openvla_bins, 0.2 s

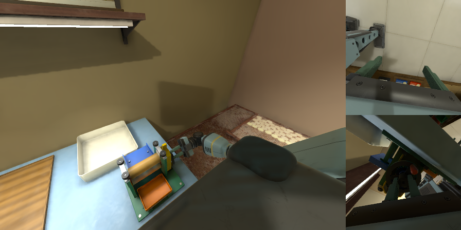R -5 221 637, -82 34 -47, 39 92 -2, 24. L -258 998 380, 1 81 59, -83 33 -44, 110. Base. Camera 1447, 0 -81 -59

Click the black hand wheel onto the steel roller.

135 125 132 128 128 128 1 128 128 128 128 128 128 255 128 128 128
